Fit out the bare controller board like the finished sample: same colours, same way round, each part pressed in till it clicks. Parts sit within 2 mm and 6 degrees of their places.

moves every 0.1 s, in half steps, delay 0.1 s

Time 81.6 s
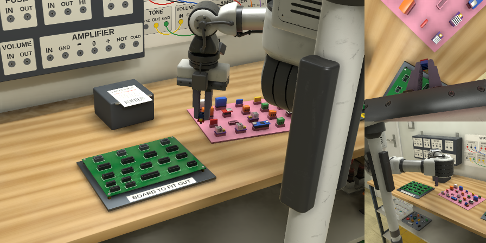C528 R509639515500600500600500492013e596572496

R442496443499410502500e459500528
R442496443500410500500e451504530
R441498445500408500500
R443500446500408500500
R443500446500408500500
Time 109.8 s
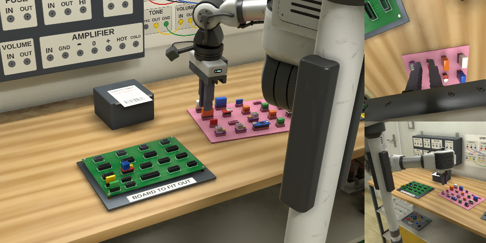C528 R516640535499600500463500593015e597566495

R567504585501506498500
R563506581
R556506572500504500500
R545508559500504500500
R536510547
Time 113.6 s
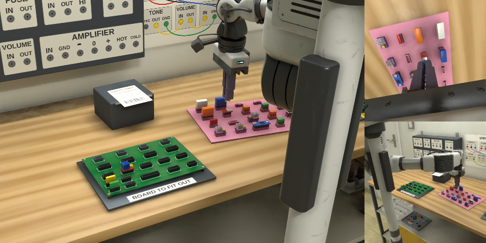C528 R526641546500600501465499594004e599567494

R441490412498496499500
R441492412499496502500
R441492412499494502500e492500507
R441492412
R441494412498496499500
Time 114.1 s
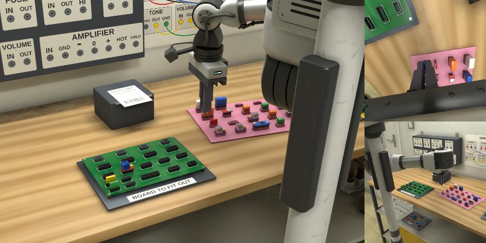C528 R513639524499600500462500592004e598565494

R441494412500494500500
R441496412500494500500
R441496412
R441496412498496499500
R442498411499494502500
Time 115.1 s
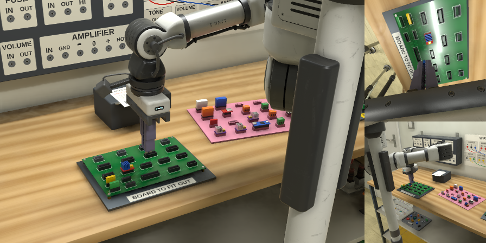C528 R481638475500600500454500589004e563565510

R466516447
R474520460499496502500
R485518478
R495516493
R498510499
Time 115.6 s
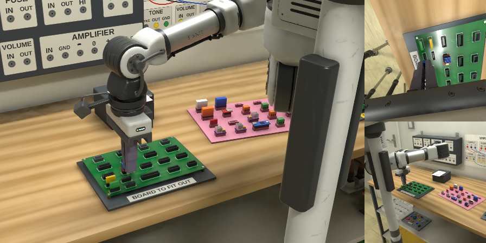C528 R475643466499600500452500588004e552568512

hold
hold
hold
R502508501499500497500
R502514501
R500518500
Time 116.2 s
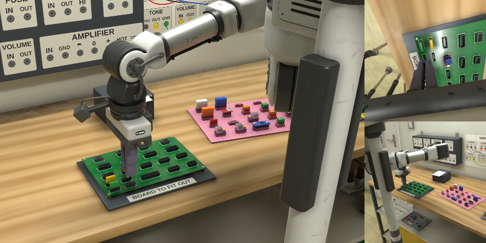C528 R475644466501600500452501588004e551569512

R500516500
R500514500
R500514500
R500518500
R502526501
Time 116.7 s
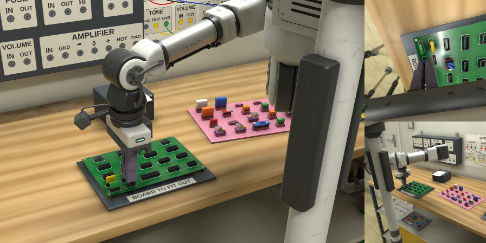C528 R475648466500600500452500588004e550570512

R502536501
R502540501
R502538501
R502536501
R502524501
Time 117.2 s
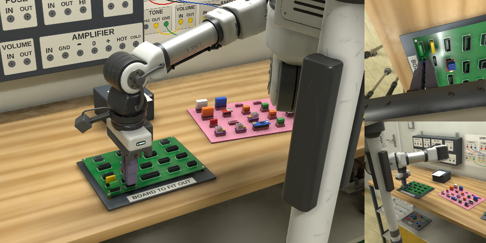C528 R475649466500600500451500587004e550571512

R502512501
R502504501
R502500501
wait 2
R500498500500502500510
R500498500500502500506
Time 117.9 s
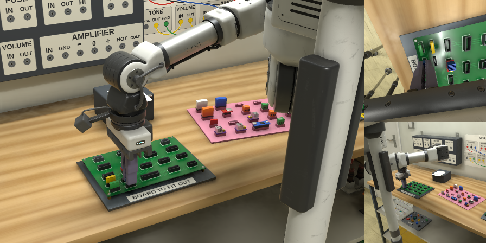C528 R475649466500600500452500588004e551571512

hold
hold
hold
R502500501
R500496500
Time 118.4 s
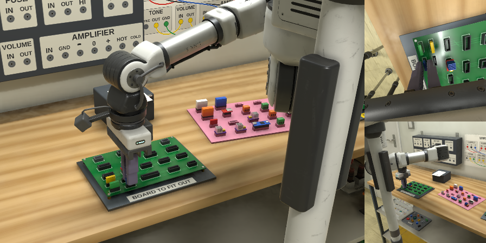C528 R475648466500600500452500588010e551571512

R500486500
R505476507
R514470519
R527472538500500500505e550488491
R539482558500502500500
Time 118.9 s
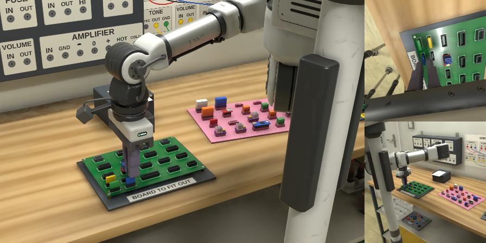C528 R476644468500600500452500588010e554568512

R549490573500504500500
R553492582500504500500
R556494584500506500500
R558498585500506500500
R558498585501508498500
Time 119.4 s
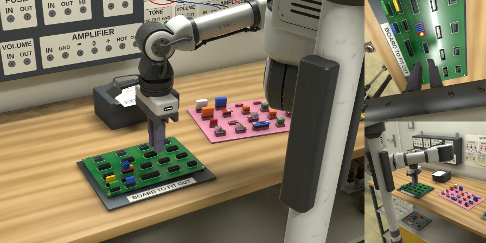C528 R490640489500600500456500590015e580564505

R558500585501508498500
R557500587500506500500
R557500587500506500500
R556500584502508501500e542504473
R556504584502508501500e536508476
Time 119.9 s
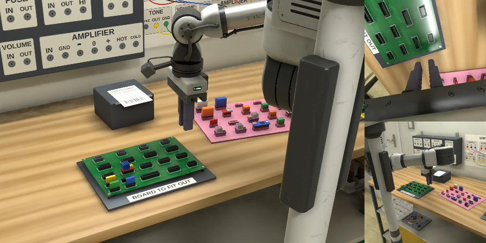C528 R506640512500600500462500592015e594563497

R554506580500506500500e522508485
R549506573501506498500e515506490
R540508561501506498500
R531512547500504500500
R521512532502502501500
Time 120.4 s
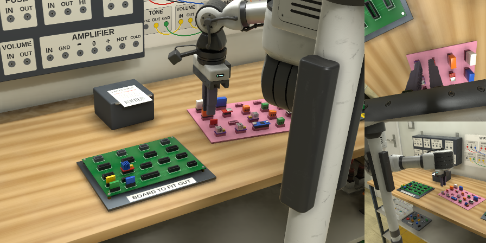C528 R518642532500600500467500595015e599566494

R511514517
R505510507
R501506503
hold
hold
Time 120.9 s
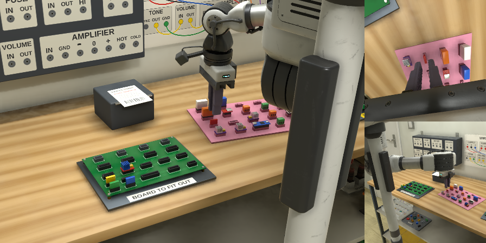C528 R520645535499600500468499595015e599567494

hold
R501512498498502499500
R499524497
R498528499
R500526500
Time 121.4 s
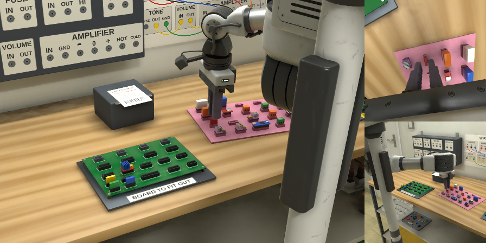C528 R520648535500600500469500595015e599568494

R500520500
R498514499
R500508500
R500504500
R500502500
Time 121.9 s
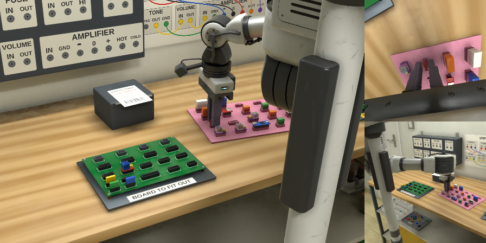C528 R520652535500600500469500595015e598570495

R500502500500500500485
hold
hold
hold
R500498500
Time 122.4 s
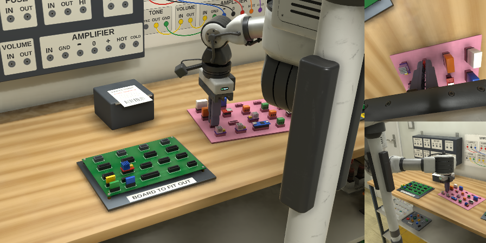C528 R520652535500600500469500595004e598571495

R500488500
R497476496
R486470483500498500500
R472472464
R458476445500496500500
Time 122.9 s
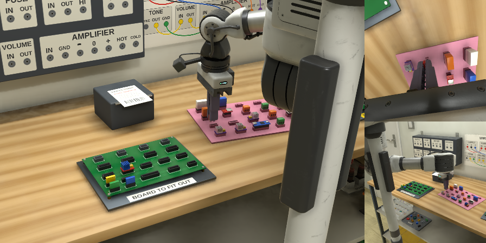C528 R517647531500600500468500595004e598567495

R447480430500494500500
R439484420500492500500
R434488413500492500500e464500524
R431490409500494500500
R431490409500494500500
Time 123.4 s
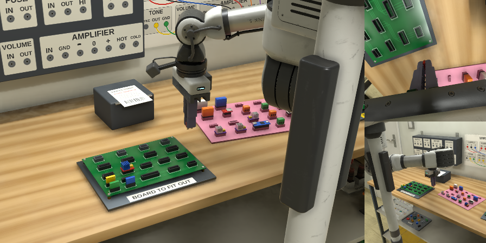C528 R503643512500600500462500593004e592565498

R431490409497492501500
R431492409497492501500
R431494409500492500500
R432494412500492500500
R437498419499494502500
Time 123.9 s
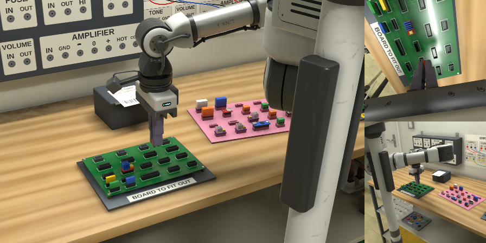C528 R483640485500600500455500590004e569565509

R444502428499494502500
R457506442e433516513
R467508457500496500500
R481510473
R491510488
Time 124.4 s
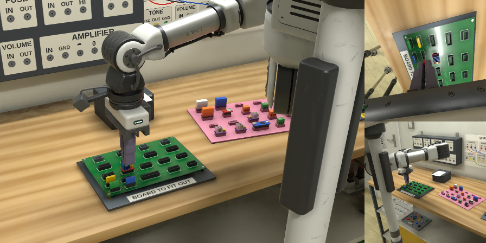C528 R473642471500600500452500588004e552567512

R497508496
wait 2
R500500500
R500502500
R500508500
R498516499499498502500
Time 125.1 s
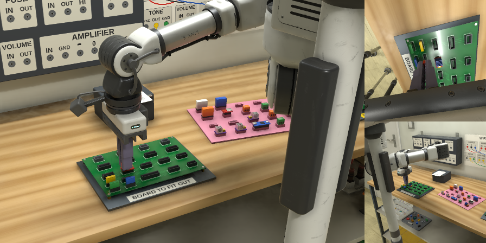C528 R473643470500600500452500588004e551568512

R498518499
R500516500500500500500
R500514500
R500516500
R499518502
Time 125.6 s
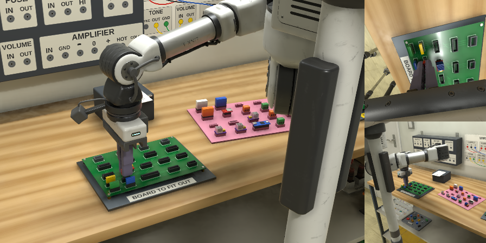C528 R472647470500600500452500588004e551570512

R500524500
R500536500
R500544500
R500536500
R500534500
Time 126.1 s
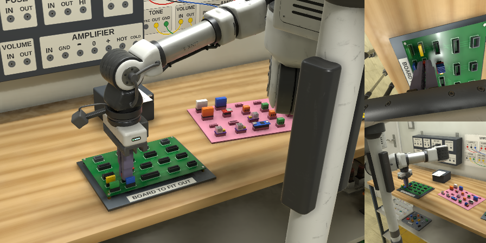C528 R472649470499600500452499587004e551571512

R500522500
R500508500
R500502500
R500498500
R500496500
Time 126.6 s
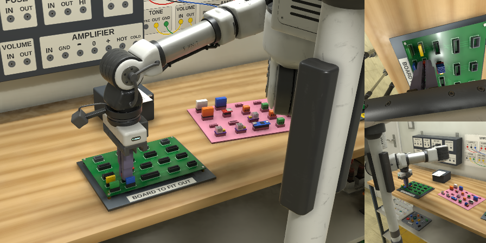C528 R472649470499600500452500588004e551571512

hold
hold
R500496500500500500510
R500496500500500500506
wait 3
R500500500
R500496500
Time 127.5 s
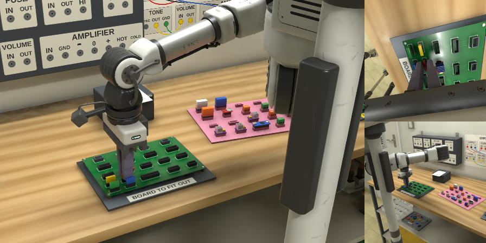C528 R472649470499600500452500588010e551571512

R500486500
R509476505
R523472517
R540474531500500500518
R559482546500502500500
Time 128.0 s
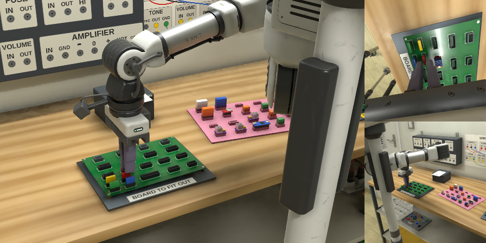C528 R475643473499600500452500588010e558567511

R571488558500504500500e600490476
R579492564500504500500e608492466
R584496567500504500500e606490458
R586498568499506497500e599490454
R586498568501508498500
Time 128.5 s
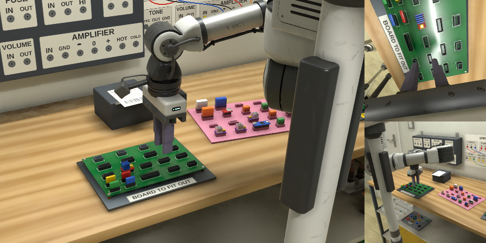C528 R493641487499600500454500589028e581564504

R586500568500506500500
R584498567500506500500
R584500567500506500500
R584500567501506498500
R586502568501506498500
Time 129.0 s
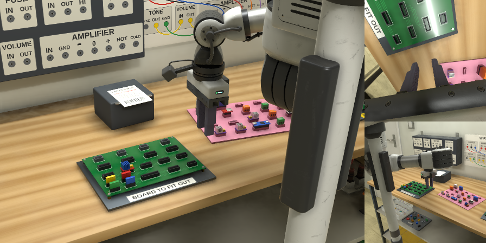C528 R518641508499600500460500592028e606561487

R586502568501508498500
R584504567500508500500
R579504564500506500500e529512468
R571506558500506500500e523514474
R561510547
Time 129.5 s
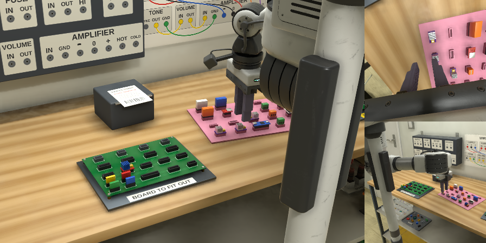C528 R540641526499600500466500594028e615563477

R549512536501504498500
R532512525
R517512514
R508510507
hold
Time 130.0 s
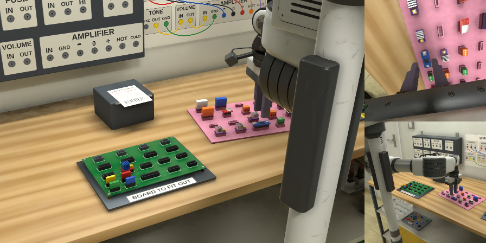C528 R549644533500600500468500595028e616564476

hold
hold
R497512501
R497522501
R497528501
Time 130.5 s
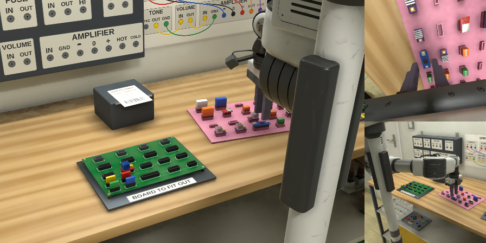C528 R549647533500600500468500595028e616566476

R498526499
R498520499
R500514500
R500508500
R500504500
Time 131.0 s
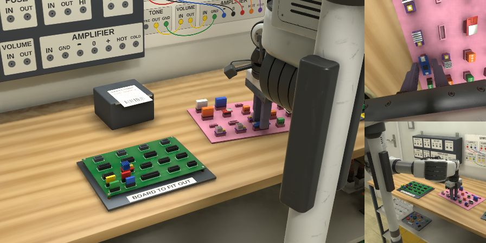C528 R549652533500600500468500595028e616568477

hold
R500500500500500500472
hold
hold
hold
hold
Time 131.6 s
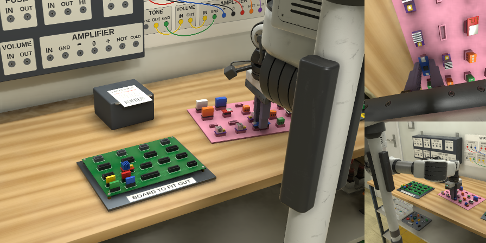C528 R549652533500600500468500595017e616568477

R500490500
R498478499
R484472487
R468472471500498500500
R451478457500496500500
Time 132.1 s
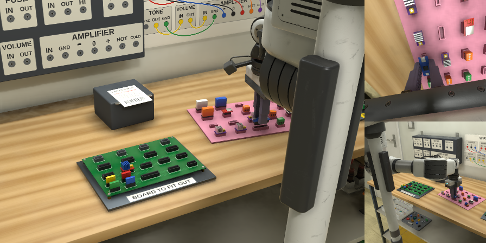C528 R547648531500600500468500595017e616565477

R439482446500494500500
R428486435498494499500
R422488430497494501500
R421490429499494502500e474502531
R420490430500494500500e464504540
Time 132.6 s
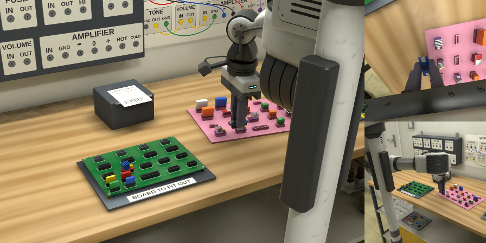C528 R531643517500600500464500593017e611562482

R418490429500494500500
R419492428500494500500
R421494429499494502500
R421494429499494502500
R419494428500492500500
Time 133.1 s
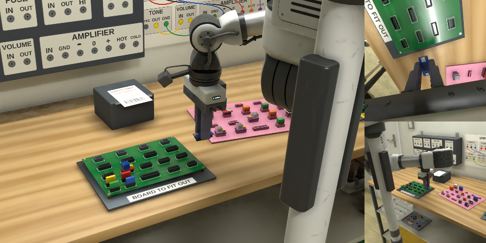C528 R510641497500600500458500591017e598563494

R420496430500492500500
R426500436499494502500
R436502442499496502500e421518536
R450506454500496500500
R462508465500496500500
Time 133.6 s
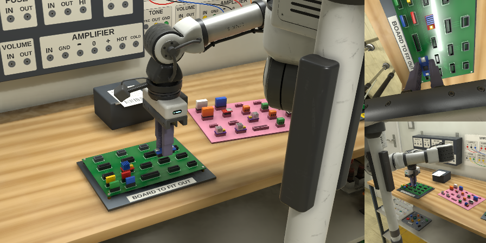C528 R489641478500600500453500588017e571566508

R477512480
R489512491
R495508497
hold
hold
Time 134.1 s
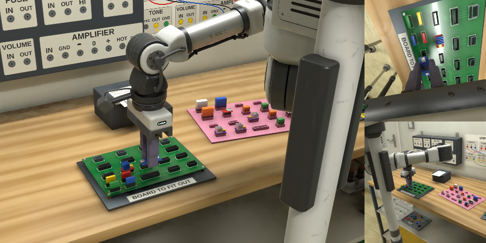C528 R484643474500600500452500588017e566567510

hold
R503506499
R501514498
R501518498
R500516500
R500514500
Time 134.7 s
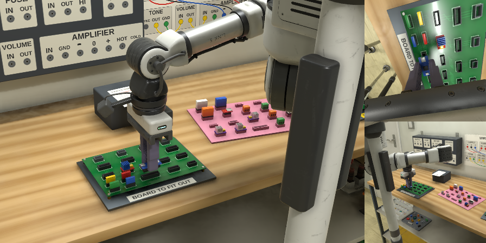C528 R484645474500600500452500588017e566568510

R500514500
R500518500
R500524500
R500534500
R502538501
